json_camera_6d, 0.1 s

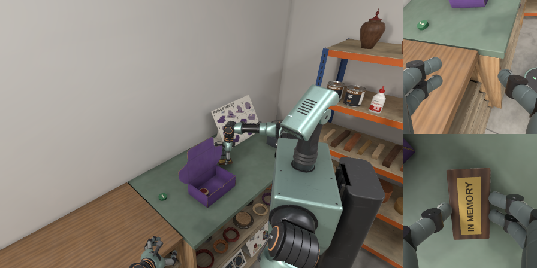R 153 167 1576, -8 87 49, -15 -50 85, 43, tips 0 -30 145, 12 30 147, -12 30 146. L -144 451 970, 24 3 97, 87 44 -23, 66, tips 0 42 146, 12 -40 146, -12 -41 147. Base. Camera 1008, -4 -86 -51
{"right": {"position": [0.153, 0.167, 1.576], "rotation": [-0.986, 0.005, -0.166, -0.146, -0.500, 0.854], "gripper": 0.043, "thumb": [0.000, -0.030, 0.145], "index": [0.012, 0.030, 0.147], "middle": [-0.012, 0.030, 0.146]}, "left": {"position": [-0.144, 0.451, 0.970], "rotation": [0.435, -0.897, -0.082, 0.868, 0.441, -0.229], "gripper": 0.066, "thumb": [0.000, 0.042, 0.146], "index": [0.012, -0.040, 0.146], "middle": [-0.012, -0.041, 0.147]}, "base": [0.000, 0.000, 0.000]}

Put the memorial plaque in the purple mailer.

{"right": {"position": [0.169, 0.157, 1.570], "rotation": [-0.989, 0.038, -0.140, -0.142, -0.451, 0.881], "gripper": 0.028, "thumb": [0.000, -0.017, 0.142], "index": [0.012, 0.019, 0.144], "middle": [-0.012, 0.021, 0.145]}, "left": {"position": [-0.144, 0.450, 0.970], "rotation": [0.435, -0.897, -0.082, 0.868, 0.442, -0.229], "gripper": 0.066, "thumb": [0.000, 0.043, 0.146], "index": [0.012, -0.041, 0.146], "middle": [-0.012, -0.041, 0.146]}, "base": [0.000, 0.000, 0.001]}
